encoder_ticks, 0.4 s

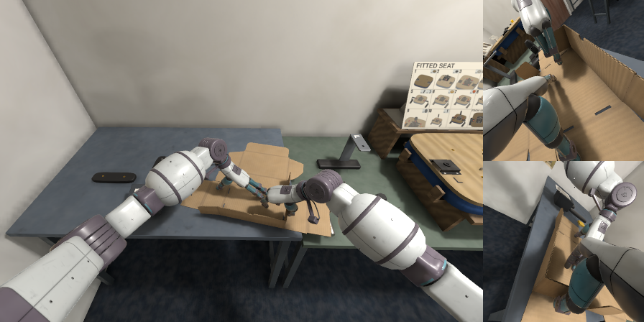R joints 41 39 -45 105 57 -58 -32, 612 -94 41, 16 -3 -99, 33 94 2, 47, tips 18 12 152, 21 104 153, 8 54 93. L joints 54 24 -46 77 65 -75 -67, 713 83 4, 13 15 -98, 8 98 16, 119, tips 21 18 150, 41 -178 118, 10 -195 119. Torso joints 539. Base. Head 5 44. Camera 145 6 741, 72 6 -69, 9 -100 0
2511,2493,1532,3244,2698,1385,1686,47,18,12,152,21,104,153,8,54,93,2658,2324,1521,2922,2792,1194,1290,119,21,18,150,41,-178,118,10,-195,119,539,0,0,2048,2104,2549

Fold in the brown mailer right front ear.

2588,2406,1492,3135,2825,1277,1659,43,17,16,152,21,104,153,8,54,93,2671,2318,1484,2915,2740,1176,1305,119,21,13,152,45,-169,127,14,-182,133,537,0,0,2048,2104,2549
